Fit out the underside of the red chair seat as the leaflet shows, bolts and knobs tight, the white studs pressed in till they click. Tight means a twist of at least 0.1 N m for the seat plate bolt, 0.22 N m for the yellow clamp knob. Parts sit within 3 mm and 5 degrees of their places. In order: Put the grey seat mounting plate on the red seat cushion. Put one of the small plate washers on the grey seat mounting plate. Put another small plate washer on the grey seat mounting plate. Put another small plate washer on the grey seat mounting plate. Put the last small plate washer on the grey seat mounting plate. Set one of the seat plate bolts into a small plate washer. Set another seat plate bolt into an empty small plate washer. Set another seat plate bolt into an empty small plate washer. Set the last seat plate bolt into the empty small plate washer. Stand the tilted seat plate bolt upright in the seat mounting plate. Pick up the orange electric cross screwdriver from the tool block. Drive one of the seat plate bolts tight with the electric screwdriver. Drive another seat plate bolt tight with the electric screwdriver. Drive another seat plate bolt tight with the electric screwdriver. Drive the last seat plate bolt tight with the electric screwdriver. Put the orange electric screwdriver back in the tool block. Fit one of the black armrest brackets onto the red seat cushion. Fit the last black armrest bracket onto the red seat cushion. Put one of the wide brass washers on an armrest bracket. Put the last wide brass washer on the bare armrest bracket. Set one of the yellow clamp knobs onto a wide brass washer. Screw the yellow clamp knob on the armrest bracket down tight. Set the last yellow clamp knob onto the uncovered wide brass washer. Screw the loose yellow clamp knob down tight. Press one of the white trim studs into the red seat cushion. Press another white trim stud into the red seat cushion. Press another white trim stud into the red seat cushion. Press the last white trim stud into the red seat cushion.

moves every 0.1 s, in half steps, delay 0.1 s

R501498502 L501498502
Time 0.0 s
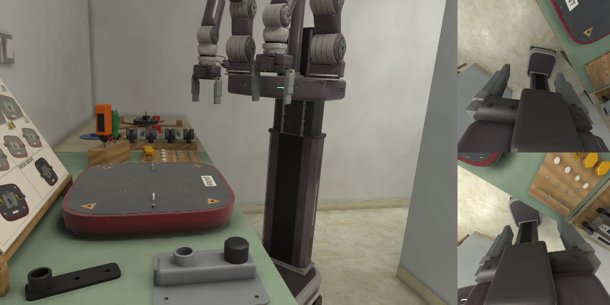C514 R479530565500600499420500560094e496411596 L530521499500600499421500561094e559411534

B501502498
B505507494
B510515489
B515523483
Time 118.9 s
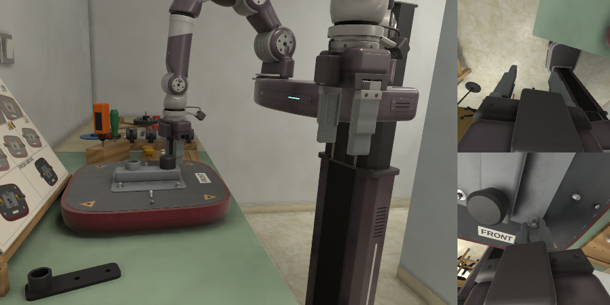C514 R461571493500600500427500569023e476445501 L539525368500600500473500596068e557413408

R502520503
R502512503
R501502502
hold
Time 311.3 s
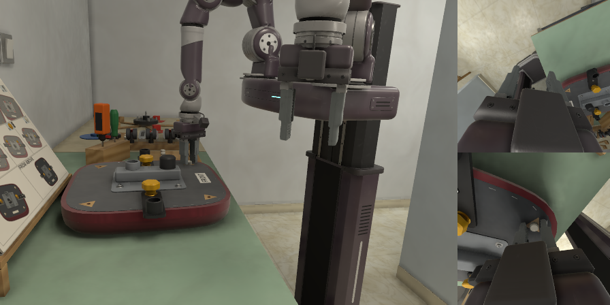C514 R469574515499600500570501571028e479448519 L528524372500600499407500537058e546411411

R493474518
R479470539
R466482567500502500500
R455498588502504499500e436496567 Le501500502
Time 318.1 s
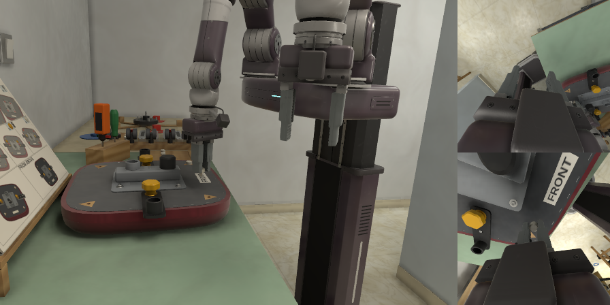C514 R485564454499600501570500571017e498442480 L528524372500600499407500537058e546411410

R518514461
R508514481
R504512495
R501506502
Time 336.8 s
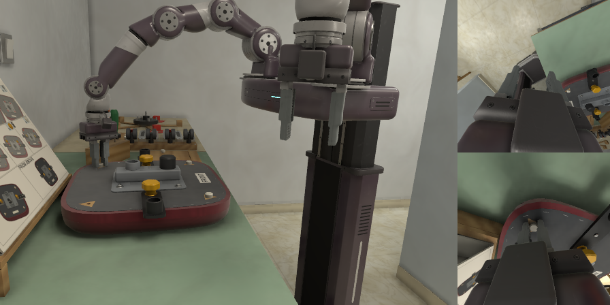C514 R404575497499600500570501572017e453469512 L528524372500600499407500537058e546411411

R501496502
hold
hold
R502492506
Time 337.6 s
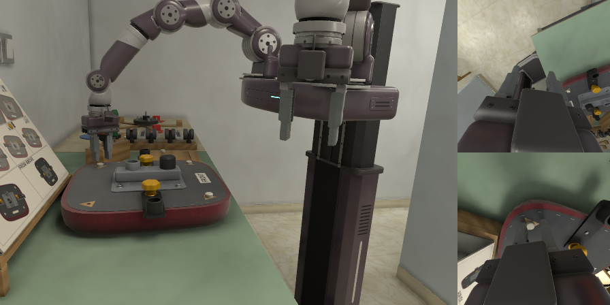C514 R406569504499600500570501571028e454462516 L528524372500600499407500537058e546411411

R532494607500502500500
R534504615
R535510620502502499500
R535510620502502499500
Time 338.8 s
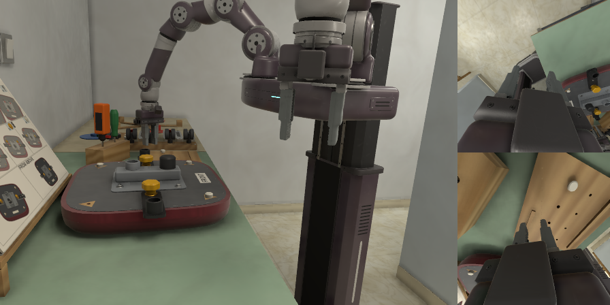C514 R426574575500600499573501568028e461457558 L528524372500600499407500537058e546411410

R531506605502502499500
R525510584502502499500
R517512558
R510514533
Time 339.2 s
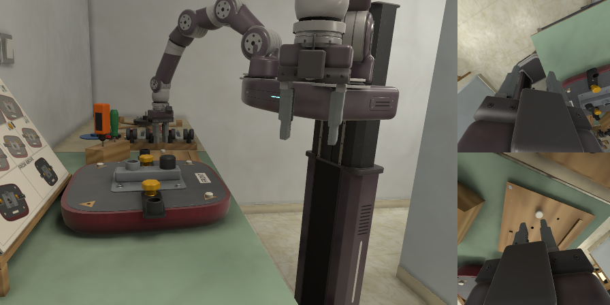C514 R432576595500600499574501567028e466461571 L528524372500600499407500537058e546411410

R505512514
R502510503
hold
hold
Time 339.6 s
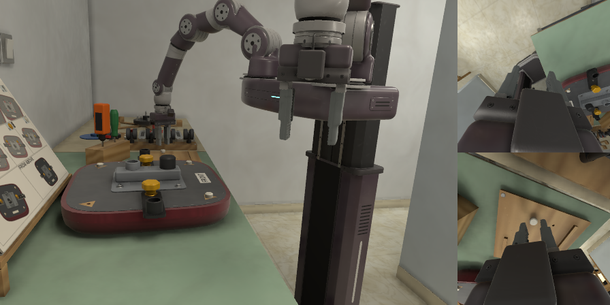C514 R433579597500600500574500567028e467464574 L528524372500600499407501537058e546411410

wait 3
R502498499
hold
hold
R503512498
R503526498500502500500
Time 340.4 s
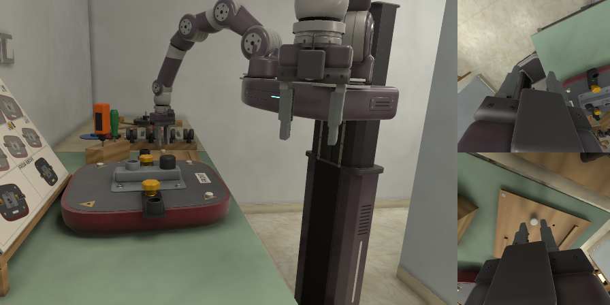C514 R433580597500600500574500567028e466465574 L528524372500600499407500537058e546411410

R503532498
R502526499
R504514499
hold
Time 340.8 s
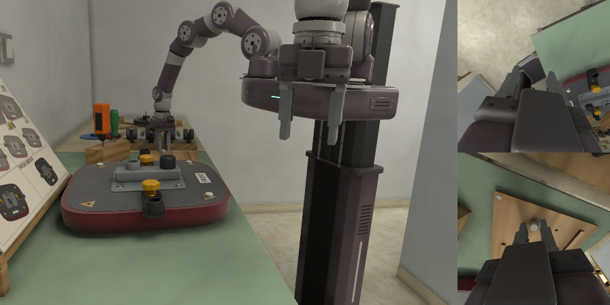C514 R433586597500600500575500566028e466470574 L528524372500600499407501537058e546411410

hold
R502498499501500502472
hold
hold
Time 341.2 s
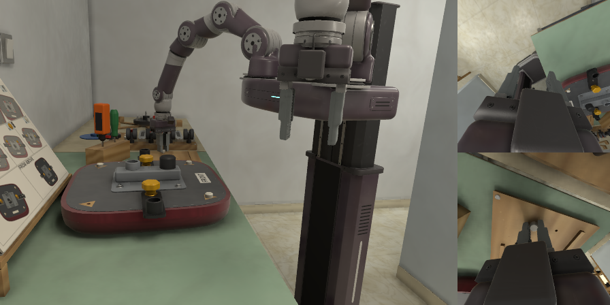C514 R433586597500600501575500566017e466470574 L528524372500600499407500537058e546411410

hold
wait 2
R502478496
R503458488500498500500
R503450455500488500500
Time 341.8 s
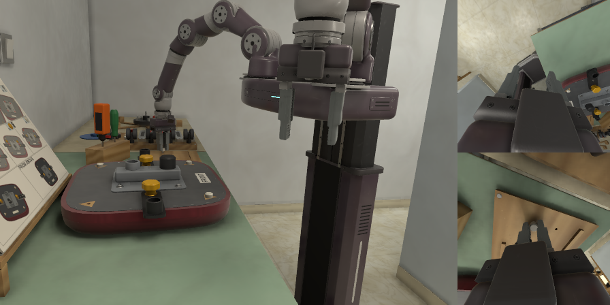C514 R433583596499600501575500566017e466468574 L528524372500600499407501537058e546411410

R503454419499478498500
R503456394499472498500
R505458385497470500500
R505462389497470500500
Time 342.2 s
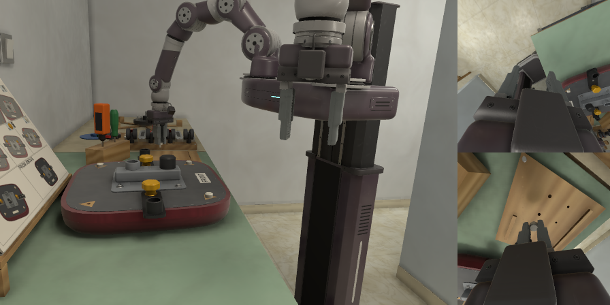C514 R433572575499600501561500579017e465453560 L528524372500600499407501537058e546411410

R505466402497474500500
R504474426499480498500
R504484449499486498500
R503492475
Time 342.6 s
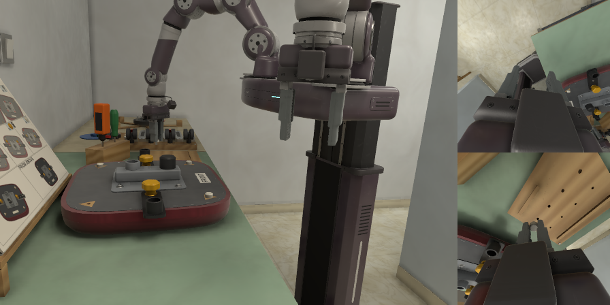C514 R434567560500600501549499587017e465448551 L528524372500600499407501537058e546411410

R502496493498498501500
hold
hold
hold
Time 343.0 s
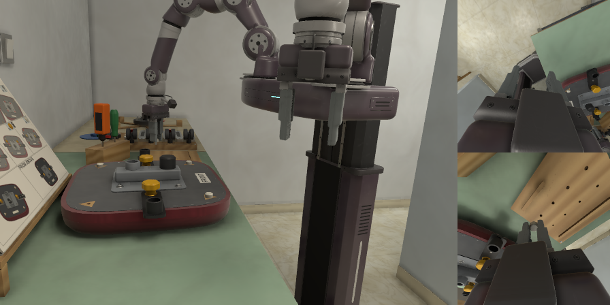C514 R434566558499600500547500588017e465446549 L528524372500600499407500537058e546411410

hold
B504502500
B514509500
B527517500
B536521500
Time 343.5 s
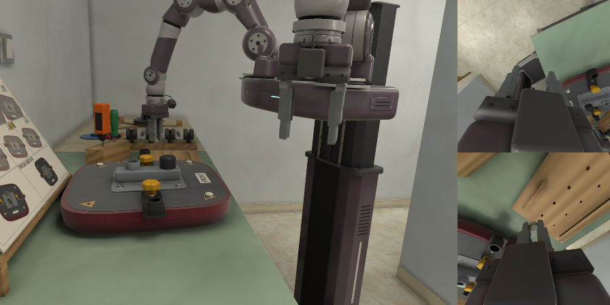C514 R433566557499600500547501588017e464446547 L528523371500600498407500537058e544411408

B537522500
B528517500
B515509500
hold
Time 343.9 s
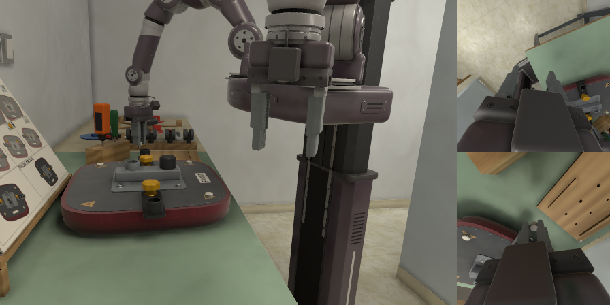C514 R421567540500600501547499588017e453446532 L515525353501600500407501537058e534411394

hold
hold
hold
hold
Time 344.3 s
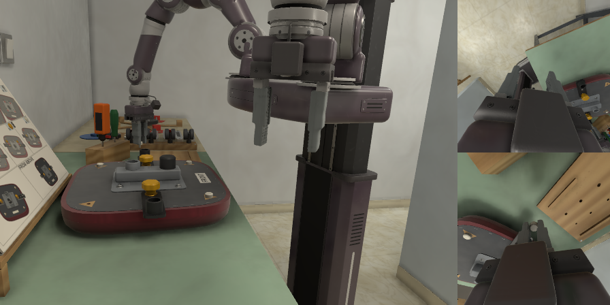C514 R423566543499600500547501588017e454446533 L518523357500600498407500537058e534411394

hold
hold
hold
hold
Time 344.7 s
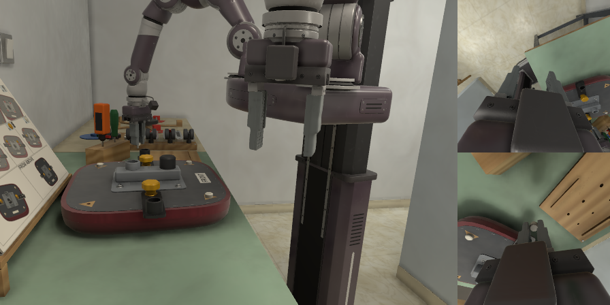C514 R422566541499600500547500588017e453446533 L516524355500600499407501537058e534411394

R501494479
R500488452
R503482422
R504480401
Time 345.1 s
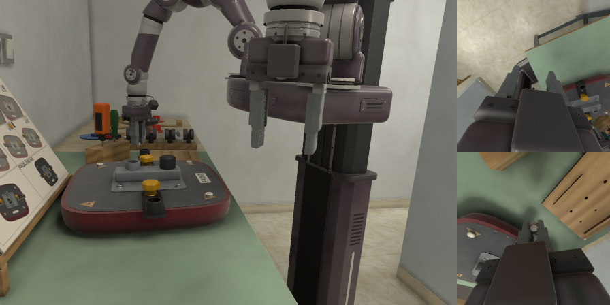C514 R422565535499600501547500588017e454444526 L516524355500600499407501537058e534411394

R505482385
R506486374
R505486369497502500500
R505486369
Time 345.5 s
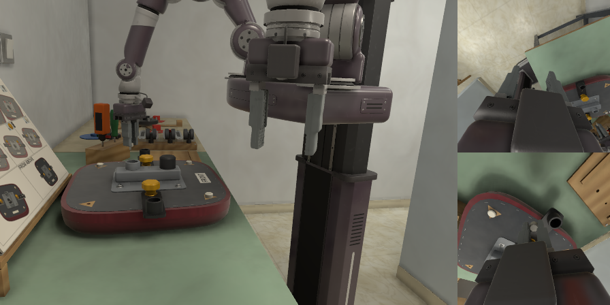C514 R422562509499600501547499588017e455441509 L516524355500600499407501537058e534411394

R505488369
R503488371
R502490369
R503492371
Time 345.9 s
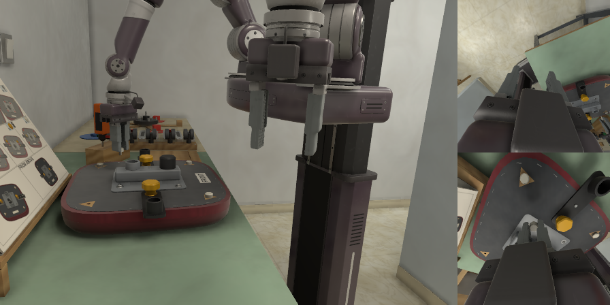C514 R423559481499600501548500588017e457442492 L516524355500600499407501537058e534411394

R505498369497502500500
R503506371
R503514371
R502518375
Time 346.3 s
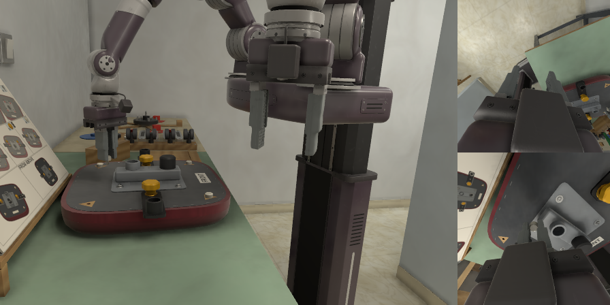C514 R423559456500600501549500587017e459446480 L517524355500600499407501537058e534411394

R502518382
R503516399
R503518429
R501518459
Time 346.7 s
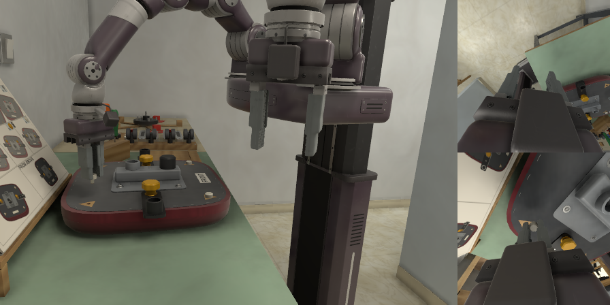C514 R424564431500600500549500587017e461457466 L517524355500600499407500537058e534411394

R501516482
R499512496
hold
hold
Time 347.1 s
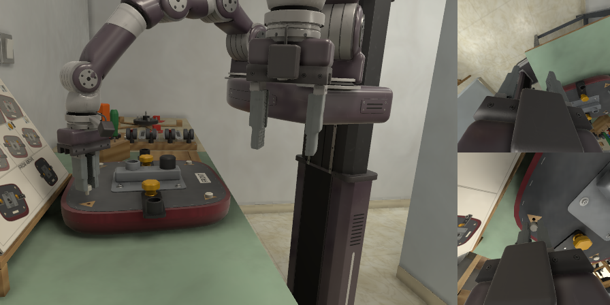C514 R424568425500600499549501587017e461463463 L517524355500600499407500537058e534411394

hold
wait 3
R501498504
hold
R501498504
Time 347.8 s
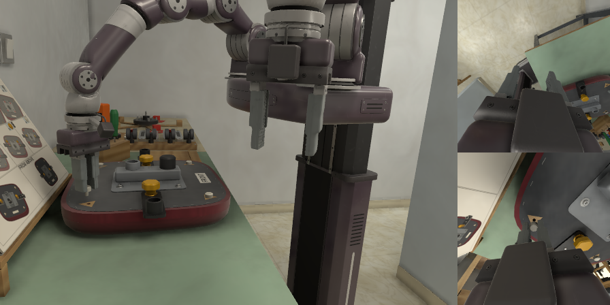C514 R424567425500600499549501587017e461463463 L517524355500600499407500537058e534411394

hold
hold
R504508502
R506518501
R504520499
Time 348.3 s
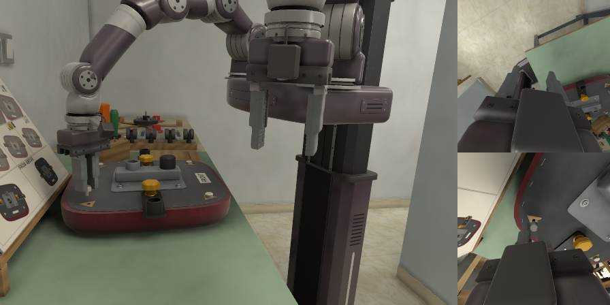C514 R424568425500600499549501587017e461463463 L517524355500600499407500537058e534411394

R503516500
R503508500
hold
hold
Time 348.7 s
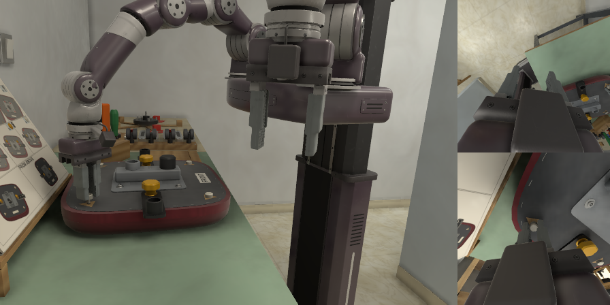C514 R425572425500600499549501587017e461466462 L517524355500600499407500537058e534411394

hold
R501500504
R501504504
R501508504
R501508502
